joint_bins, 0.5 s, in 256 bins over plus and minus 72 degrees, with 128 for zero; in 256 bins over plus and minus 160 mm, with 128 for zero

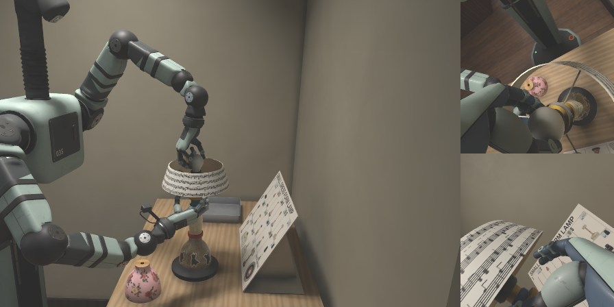R joints 46 28 84 86 -46 -13 -20, 499 55 1006, -3 93 38, 100 3 1, 70, tips 13 -2 105, 20 81 106, 6 81 106, -8 34 57. L joints 148 -9 7 92 -18 -59 -119, 495 113 1106, 41 29 -87, 72 49 50, 38, tips 12 -13 105, 20 -64 106, 6 -64 105, -8 -34 49. Torso joints 787. Base. Camera 779 -995 1457, -15 95 -27, 99 16 3

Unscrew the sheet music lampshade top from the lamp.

142 160 117 154 147 133 114 221 128 128 128 128 128 128 128 128 128 128 128 128 123 140 144 125 163 137 211 74 128 127 128 128 128 128 128 128 128 128 127 126 129 128 128 128
